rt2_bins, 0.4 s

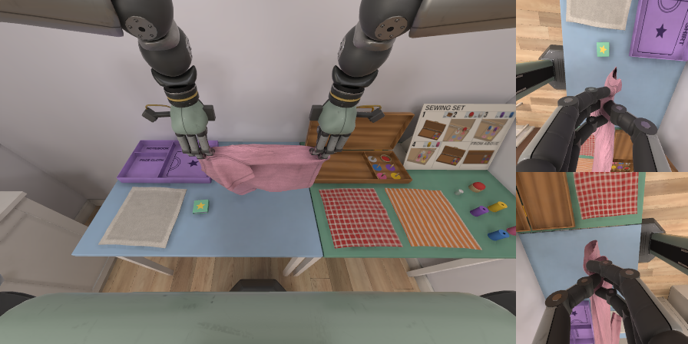R 463 -173 1112, 0 1 -100, -100 0 0, 0, tips 0 -10 143, 23 -12 141, 0 7 149, -23 -6 143. L 462 148 1113, 0 0 -100, 100 0 0, 1, tips 0 11 145, 23 2 144, 0 -8 148, -23 5 144. Base. Head 0 52. Camera 130 0 1444, 62 0 -79, 0 -100 0

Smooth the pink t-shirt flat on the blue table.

0 129 126 112 128 128 128 255 128 128 128 128 128 128 128 128 128 128 128 128 129 125 112 128 128 128 255 128 128 128 128 128 128 128 128 128 128 128 128 128 128 128 128 128
